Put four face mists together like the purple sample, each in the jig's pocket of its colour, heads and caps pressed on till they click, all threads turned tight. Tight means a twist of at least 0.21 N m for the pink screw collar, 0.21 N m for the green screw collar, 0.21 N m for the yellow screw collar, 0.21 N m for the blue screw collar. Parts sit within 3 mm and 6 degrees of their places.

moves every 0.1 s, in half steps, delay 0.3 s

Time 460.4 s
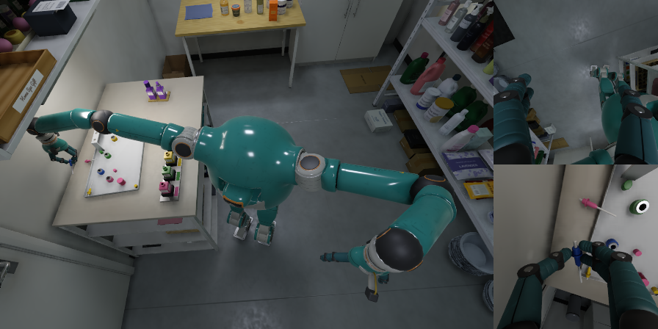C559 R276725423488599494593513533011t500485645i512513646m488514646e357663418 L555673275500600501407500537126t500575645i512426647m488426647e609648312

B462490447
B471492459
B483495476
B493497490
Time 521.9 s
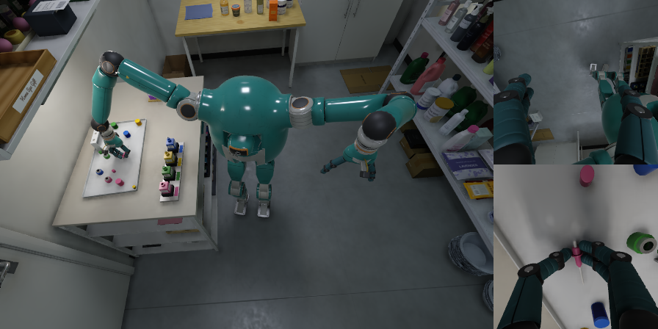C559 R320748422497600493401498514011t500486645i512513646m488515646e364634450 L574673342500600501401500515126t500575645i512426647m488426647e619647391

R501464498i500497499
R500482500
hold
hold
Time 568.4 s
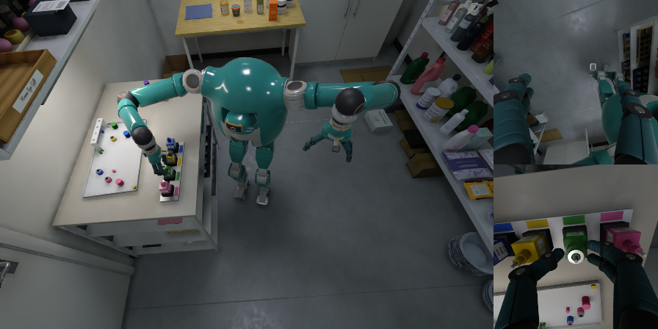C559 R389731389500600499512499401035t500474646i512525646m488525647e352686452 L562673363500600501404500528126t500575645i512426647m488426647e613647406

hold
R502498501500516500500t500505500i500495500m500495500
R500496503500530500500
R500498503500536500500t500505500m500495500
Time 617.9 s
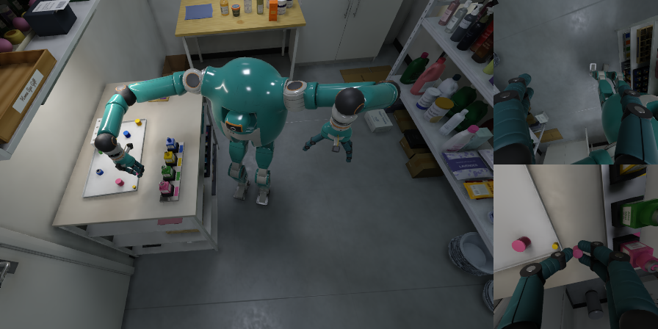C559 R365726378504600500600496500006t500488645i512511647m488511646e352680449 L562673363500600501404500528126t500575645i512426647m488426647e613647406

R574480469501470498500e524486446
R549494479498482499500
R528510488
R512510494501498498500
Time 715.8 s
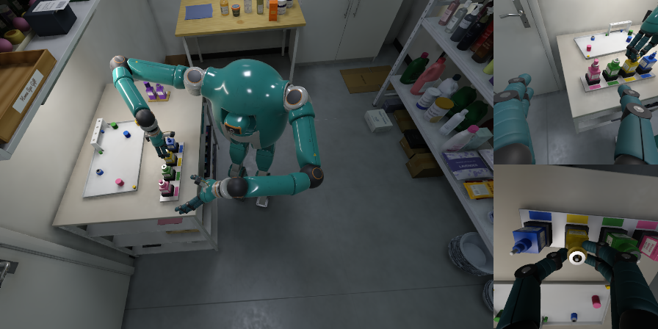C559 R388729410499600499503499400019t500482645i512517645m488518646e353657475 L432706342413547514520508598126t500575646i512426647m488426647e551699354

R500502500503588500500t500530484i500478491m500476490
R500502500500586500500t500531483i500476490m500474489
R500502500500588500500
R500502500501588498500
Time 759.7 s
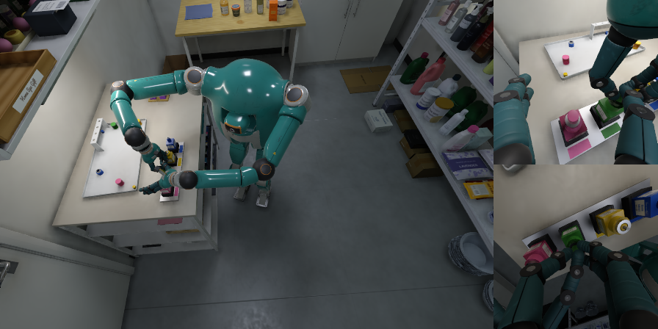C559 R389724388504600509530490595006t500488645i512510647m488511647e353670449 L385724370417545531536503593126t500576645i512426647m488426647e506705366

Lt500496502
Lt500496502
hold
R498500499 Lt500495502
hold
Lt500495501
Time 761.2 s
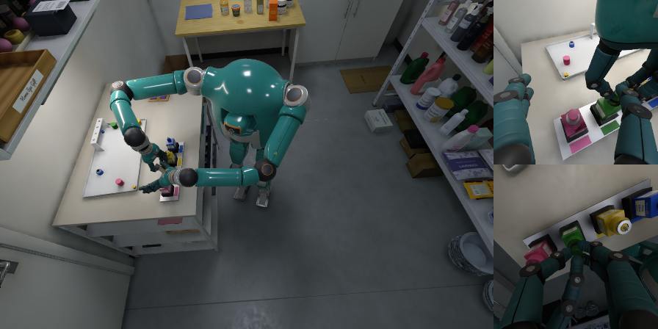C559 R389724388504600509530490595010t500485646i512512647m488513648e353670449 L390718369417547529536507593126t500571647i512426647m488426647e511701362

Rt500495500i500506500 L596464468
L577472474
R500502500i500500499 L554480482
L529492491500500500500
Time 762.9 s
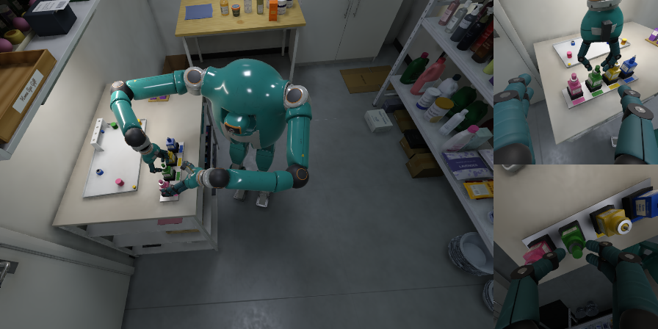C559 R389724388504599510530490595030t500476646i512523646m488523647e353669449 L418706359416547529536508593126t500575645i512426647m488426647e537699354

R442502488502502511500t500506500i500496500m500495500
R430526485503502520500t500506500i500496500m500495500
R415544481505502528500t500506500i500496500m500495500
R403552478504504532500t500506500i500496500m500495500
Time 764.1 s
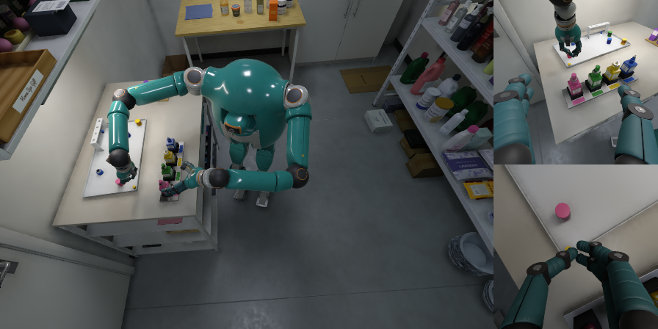C559 R344738378463592516537498593000t500495646i512508647m488506647e355676442 L418706359416547529536508593126t500575645i512426647m488426647e537699354

Rm500497499
Rt500503499i500499500m500497499
hold
hold
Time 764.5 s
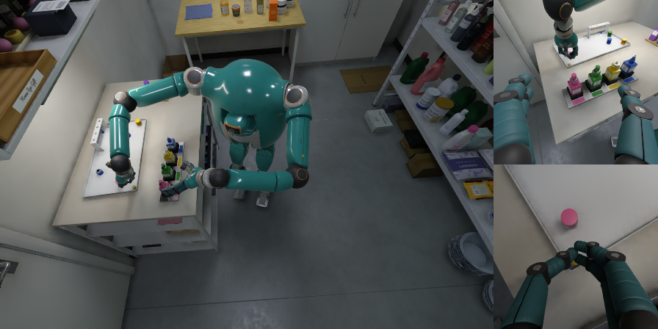C559 R342742378461591516537500593000t500496645i512506646m488504647e355677441 L418706359416547529536508593126t500575645i512426647m488426647e537699354

R500510493
R502520484
R507522480
R508516481499500502500
R507508490
R502502497
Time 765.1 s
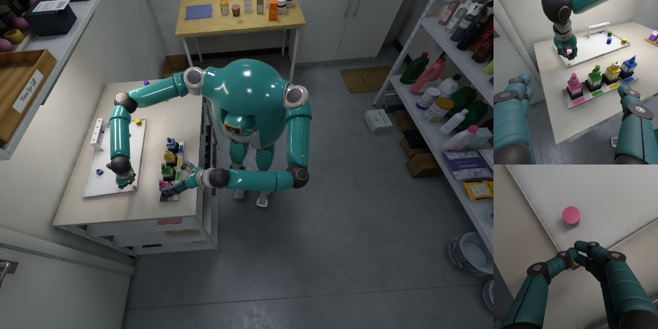C559 R342745375461591516537500593000t500496645i512506646m488504647e357679439 L418706359416547529536508593126t500575645i512426647m488426647e537699354

R500500500
hold
hold
hold
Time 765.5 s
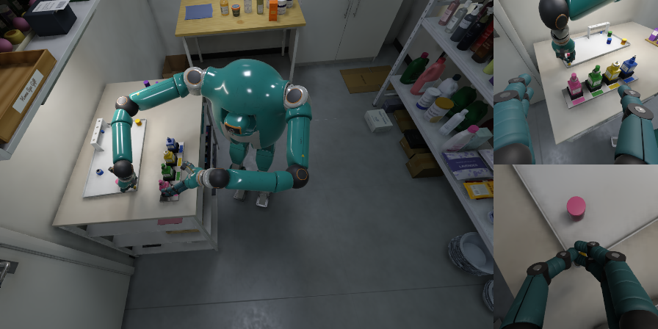C559 R343746374460591515537501593000t500496645i512506646m488504647e357680437 L418706359416547529536508593126t500575645i512426647m488426647e537699354

R500504500
R500510500
R500512500
R500512500503500500500
R500512500
R500514500
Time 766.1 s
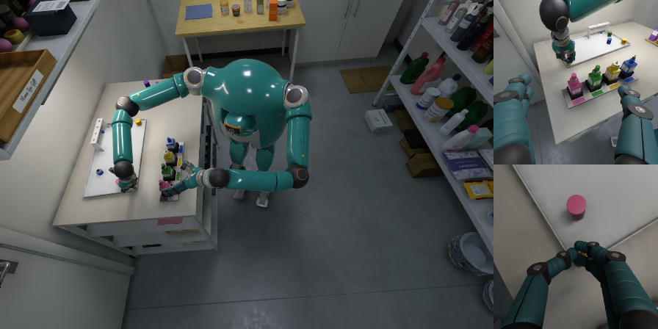C559 R343748374460591515537500593000t500496645i512506646m488504646e357681437 L418706359416547529536508593126t500575645i512426647m488426647e537699354

R500510500
hold
hold
hold
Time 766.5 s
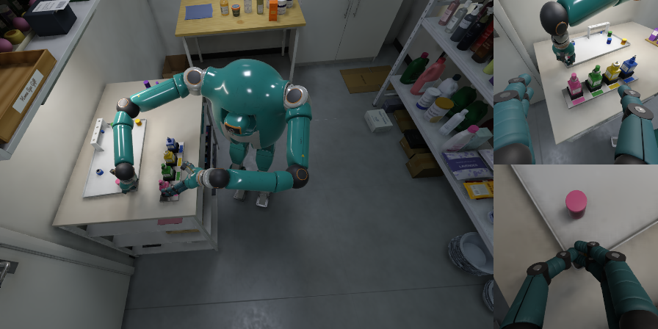C559 R343750374461590516537499593000t500496645i512506646m488504646e358682436 L418706359416547529536508593126t500575645i512426647m488426647e537699354

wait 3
R497500505498500499500
R492502511
R490502515
R490502517
R490500517
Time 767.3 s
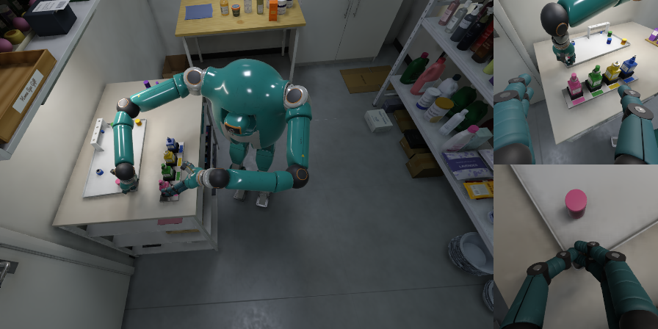C559 R343750374461591516537500593000t500496645i512506646m488504646e357682438 L418706359416547529536508593126t500575645i512426647m488426647e537699354

R488500516
R488500516
R488500516
R490500515
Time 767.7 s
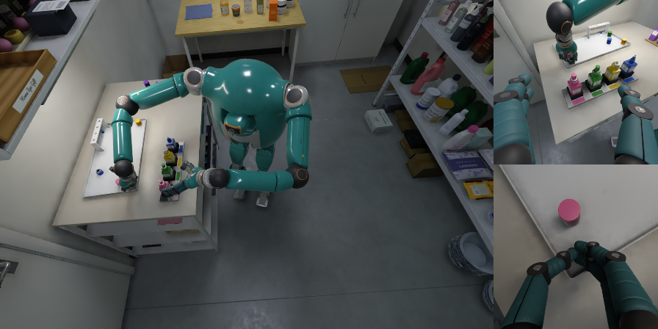C559 R340750378461591516537500593000t500496645i512506646m488504646e356681441 L418706359416547529536508593126t500575645i512426647m488426647e537699354

R491498513
R495490507
R499478502
R500470500
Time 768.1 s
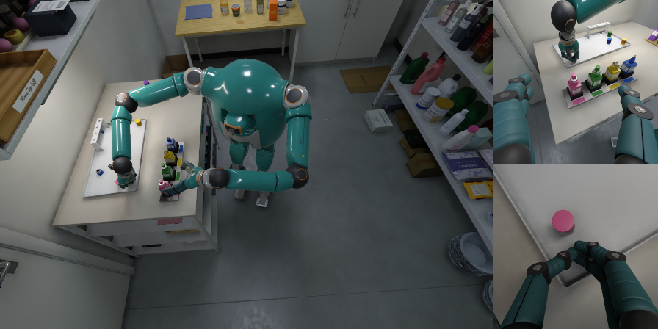C559 R338750382461591516537500593000t500496645i512506646m488504646e354680445 L418706359416547529536508593126t500575645i512426647m488426647e537699354

R500472500
R500484500
hold
R500500500
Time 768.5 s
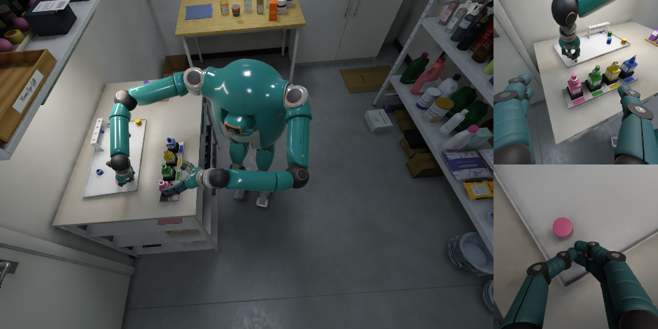C559 R338745382461591516537500593000t500496645i512506646m488504646e354678446 L418706359416547529536508593126t500575645i512426647m488426647e537699354

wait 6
R500498500
R502492501497504500500t500501499i500501499m500499499
R502486501493514500500t500494500i500505500m500505500
R502488501483532500500t500488500i500509500m500511500
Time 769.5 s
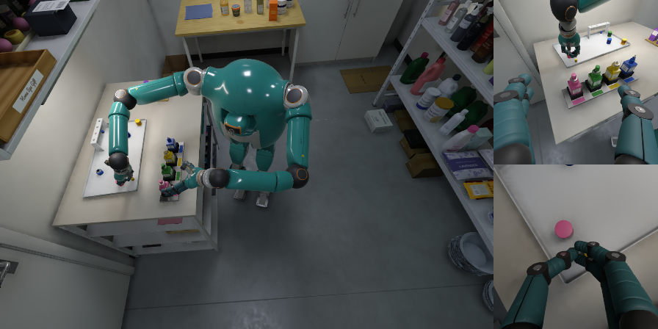C559 R338744382461591516537500593000t500496645i512506646m488504646e354678446 L418706359416547529536508593126t500575645i512426647m488426647e537699354

R500492503476550500500t500488501i500510501m500512501
R501496506470568498500m500509500
R502496504465582497500t500496500
R502498504463590496500i500501500
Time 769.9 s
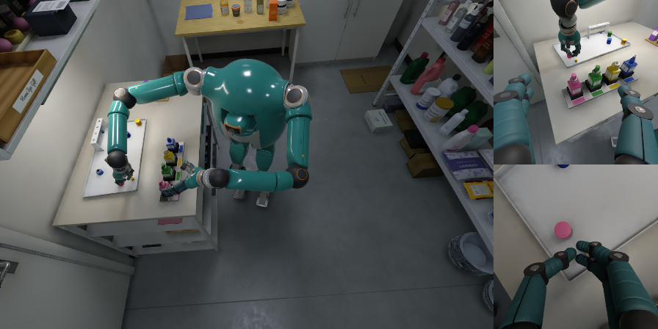C559 R338742382463592514552508585007t500488645i512512646m488511646e353677448 L418706359416547529536508593126t500575645i512426647m488426647e537699354

R502498504466592496500e496494519
R502500504470590494500
R500500503471594492500
R501504506473594490500
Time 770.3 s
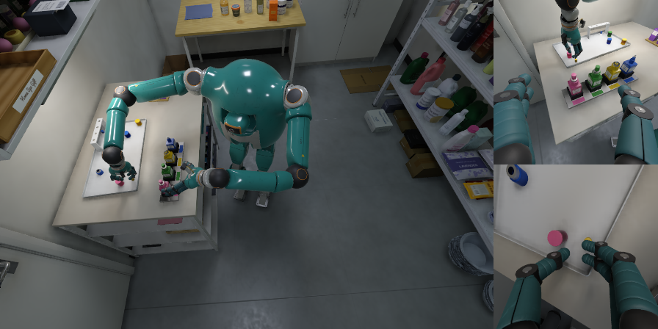C559 R339741383472596509591523535018t500482645i512517647m488517646e352677452 L418706359416547529536508593126t500575645i512426647m488426647e537699354

R502502504475594490500
R502502504479594488500
R500502503480594486500
R499504502483594486500e498496516
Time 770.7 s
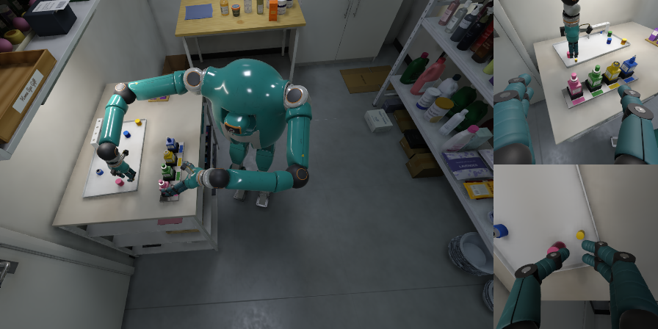C559 R339741384483598504591517463018t500482645i512517647m488517646e351677456 L418706359416547529536508593126t500575645i512426647m488426647e537699354

R500506503487590484500
R500504503490578486500
R500508503494562488500
R500510500496540492500
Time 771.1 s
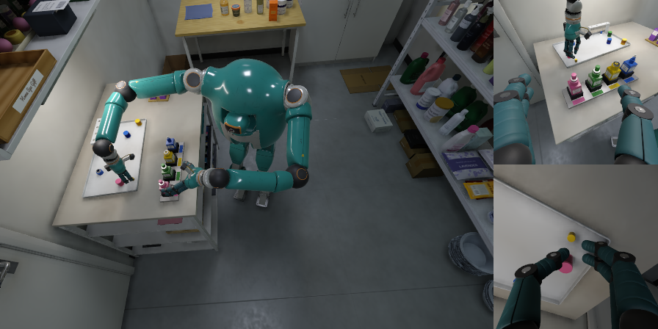C559 R340742384494600498547501412018t500482645i512517647m488517646e351677459 L418705359416547529536508593126t500575645i512426647m488426647e537698355

R499514502498520496500
hold
R500504500
R501500498500500500500
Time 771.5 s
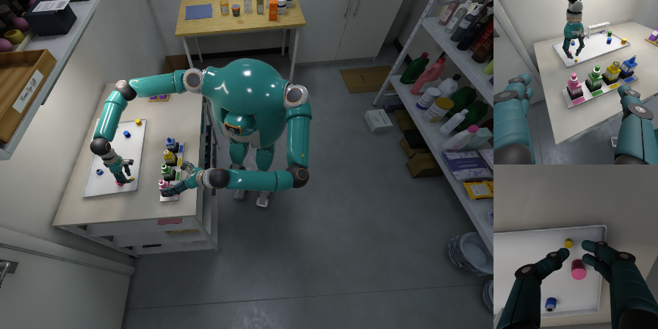C559 R340744384500600495508495400018t500482645i512517647m488517646e351678461 L418706359416547529536508593126t500575645i512426647m488426647e537699355

hold
hold
R502506511500518500500
R504514522500532500500
R503526520500526500500
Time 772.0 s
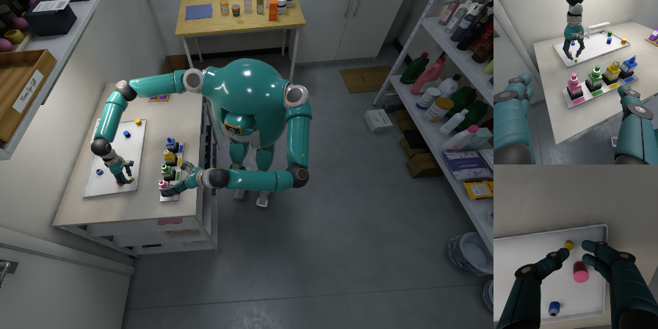C559 R340745384500600495506495400018t500482645i512517647m488517646e351678461 L418706359416547529536508593126t500575645i512426647m488426647e537698355

R503534510501512498500
R500524503
hold
R500500500
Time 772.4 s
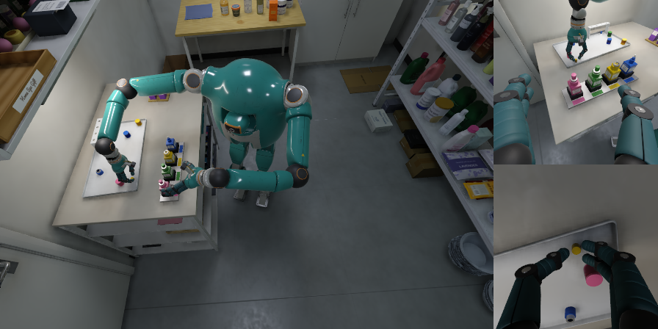C559 R341750388500600495489495401018t500482645i512517647m488517646e351679464 L418706359416547529536508593126t500575645i512426647m488426647e537699355

hold
hold
R498502499
R500504500
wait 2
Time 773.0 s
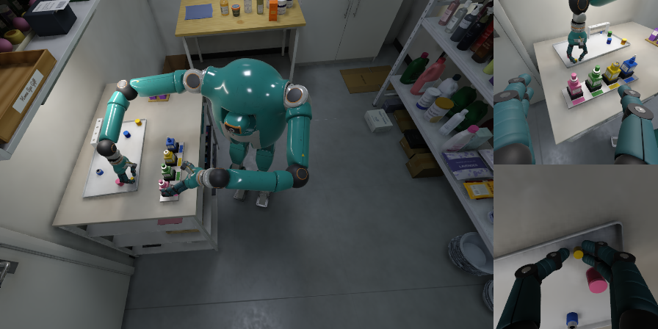C559 R341751388500600495489495401018t500482645i512517647m488517646e351679463 L418706359416547529536508593126t500575645i512426647m488426647e537698355

hold
R500500500t500504500i500495500m500496500
hold
Rt500504500i500495500m500496500
Rt500504500i500495500m500496500
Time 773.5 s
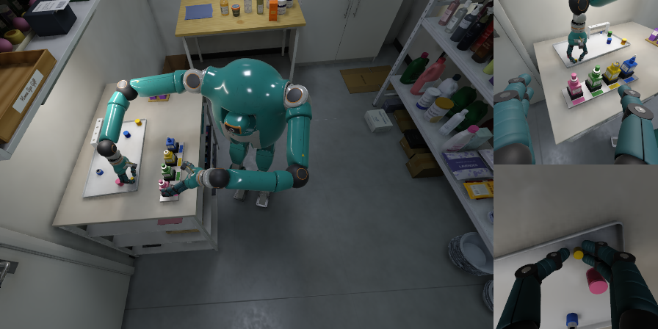C559 R341752388500600495489495401017t500483645i512516647m488517646e351679463 L418706359416547529536508593126t500575645i512426647m488426647e537699355

R498498499t500504500i500495500m500496500
Rt500499500i500495500m500501500
Rt500499500i500494500m500501500
Rt500504499i500499499m500497499
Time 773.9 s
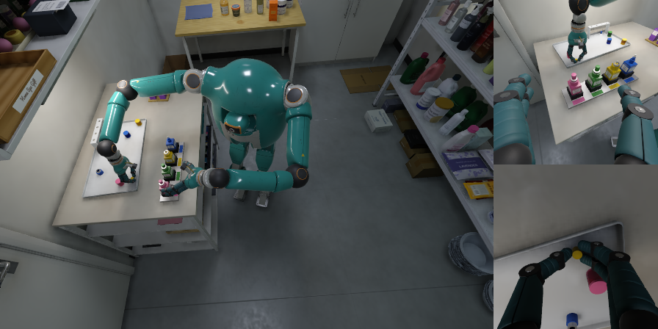C559 R341751388500600495489495401007t500487646i512510647m488513647e351679463 L418706359416547529536508593126t500575645i512426647m488426647e537699355

Ri500499499m500496499
hold
Ri500498499m500496499
hold
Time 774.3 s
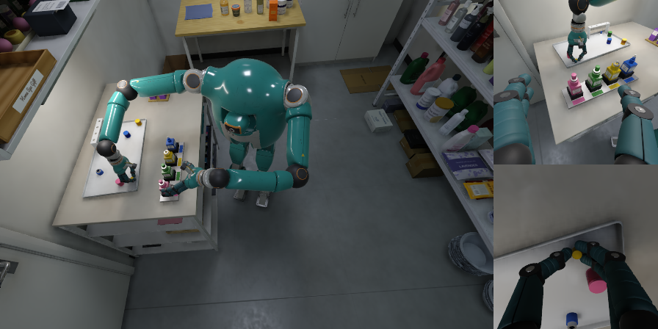C559 R341751388500600495489495401006t500488646i512507647m488513647e351679463 L418706359416547529536508593126t500575645i512426647m488426647e537699355

R502498501
R504480505500496500500
R509458511499488502500
R521448525500462503500
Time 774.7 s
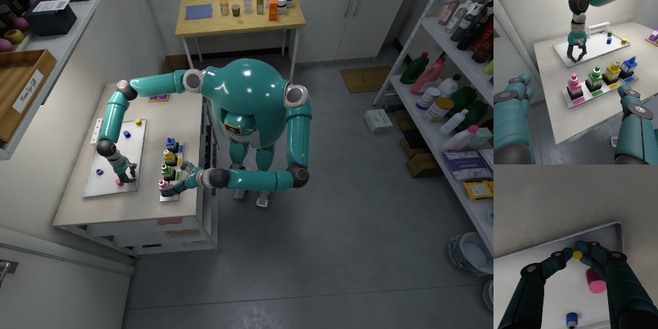C559 R341751388500600495489495401005t500488646i512507646m488513647e351679463 L418706359416547529536508593126t500575645i512426647m488426647e537699355

R532450538503436502500e501454537
R538458547503418502500
R541464549503408502500
R541466546505406503500t500504498
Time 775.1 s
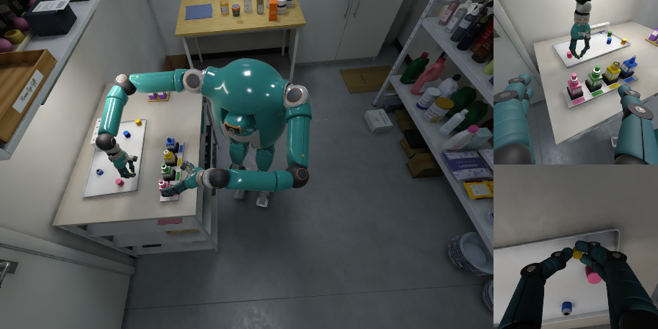C559 R346740394499600496524496403005t500488646i512507646m488513647e350672469 L418706359416547529536508593126t500575645i512426647m488426647e537699355

R540470541503406502500
R543472536504404501500m500495498
R547470531504404501500 L496500502
R550470526503404500500 L486502512500504500500
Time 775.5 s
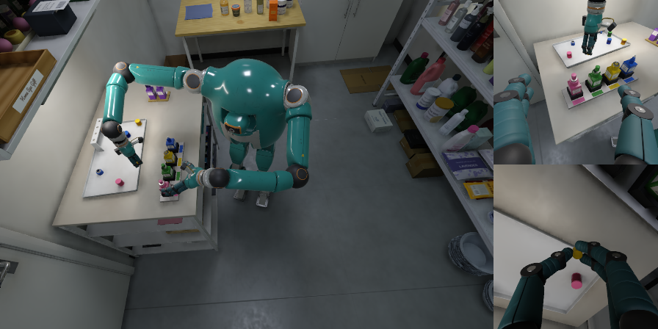C559 R354734403499600498576499435005t500488645i512507646m488513647e352663478 L418706359416547529536508593126t500575645i512426647m488426647e537699354

R551470521503404500500 L473506528500506500500
R553472515503404500500 L456510545500508500500
R556470508503406500500 L442512557500510500500
R561470504504406498500 L433514567500512500500
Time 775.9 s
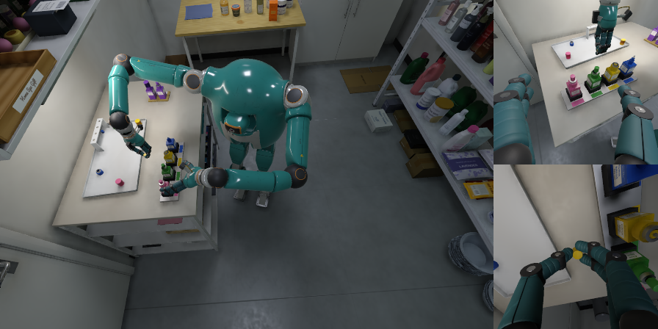C559 R366727410499600501599501511005t500488645i512507646m488513647e353658482 L414706364417547531539508592126t500575645i512426647m488426647e534699355

R565470502504408498500 L430514571498512499500
R566472500502418497500e495506472 L431514569498512499500
R559480500502434497500 L442510557500510500500
R546494501502456497500 L459510544500508500500
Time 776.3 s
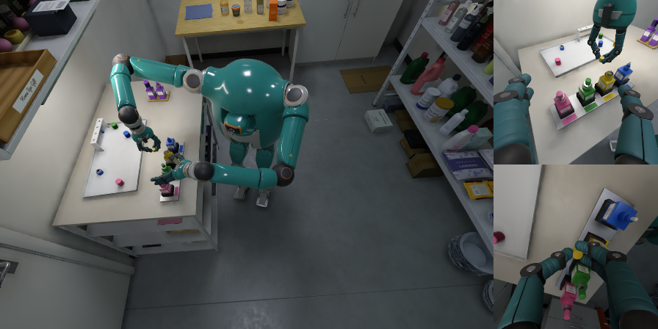C559 R378721411499600503574499567005t500488645i512507646m488513647e353659479 L401709377420547538546508588126t500575645i512426647m488426647e519699358

R532508500501476498500 L471508531500506500500
R516506499 L484502516
hold
R500500500501500498500
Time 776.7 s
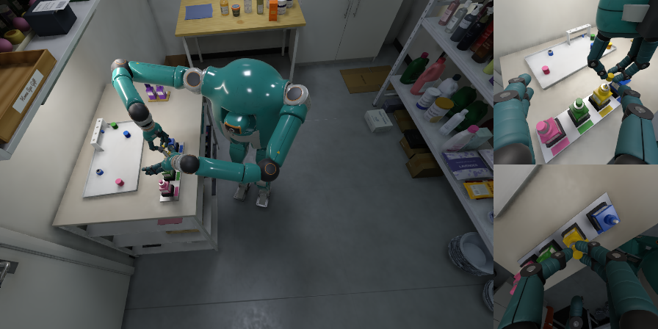C559 R388719411499600504546497589005t500488645i512507646m488513647e352661474 L391711387423547543552508585126t500575645i512426647m488426647e508699363

hold
hold
R498502496507500500500
R496504495516500499500
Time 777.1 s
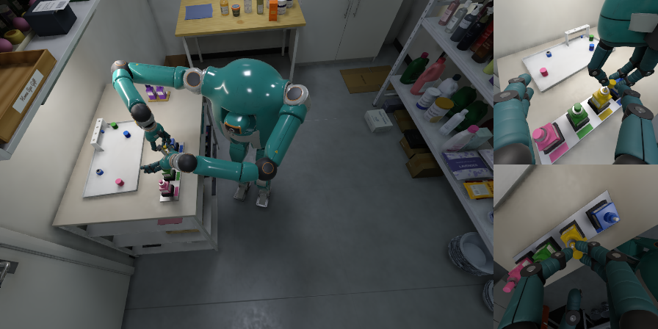C559 R388719411500600504545496589005t500488645i512507646m488513647e352662473 L390711387423547543552508585126t500575645i512426647m488426647e508699363

R495506494520500499500
R493506493520500499500
R495504494520500499500
R496504495517500500500
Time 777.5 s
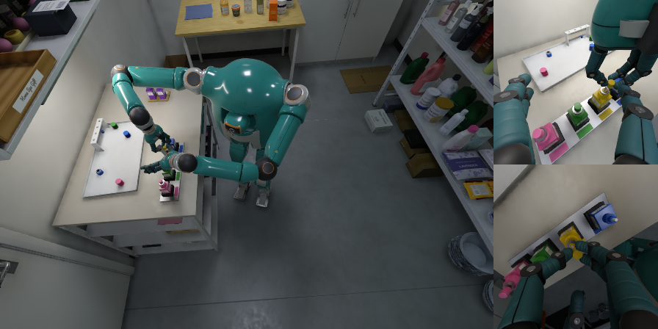C559 R388720410500599516545486588005t500488645i512507646m488513647e351666467 L390711387423547543552508585126t500575645i512426647m488426647e508699363

R500506497510500500500
R501506498
R503506500
R503506500
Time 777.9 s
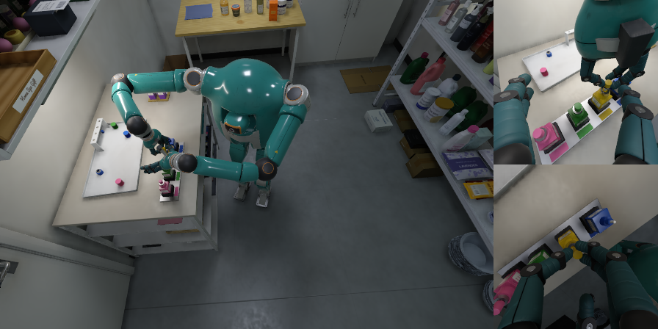C559 R387721409501597526545477586005t500488645i512507646m488513647e351670460 L390711387423547543552508585126t500575645i512426647m488426647e508699363

R503506500
R501506498
hold
hold
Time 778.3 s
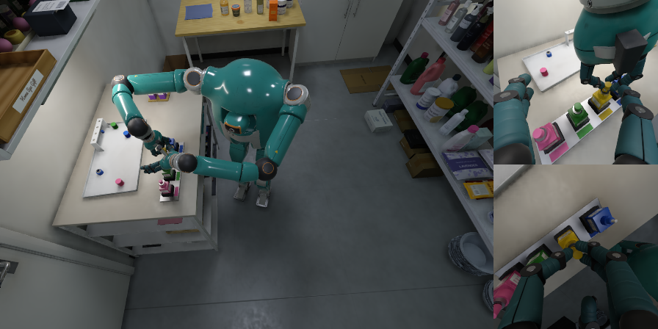C559 R387722409501597526545477586005t500488645i512507646m488513647e351670459 L390711387423547543552508585126t500575645i512426647m488426647e508699363

R500500500
R500496500
hold
R500498497
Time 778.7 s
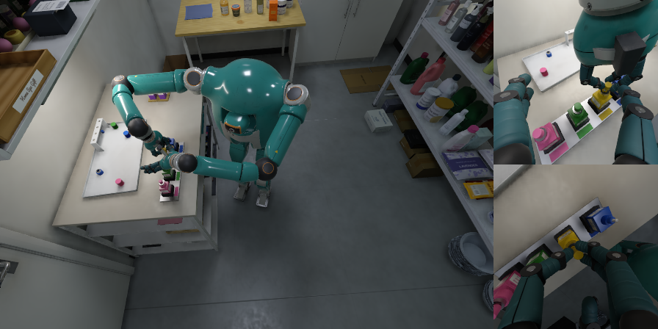C559 R387722409501597526545477586005t500489645i512507646m488513647e351671459 L390711387423547543552508585126t500575645i512426647m488426647e508699363

hold
hold
hold
R498500499494500498500
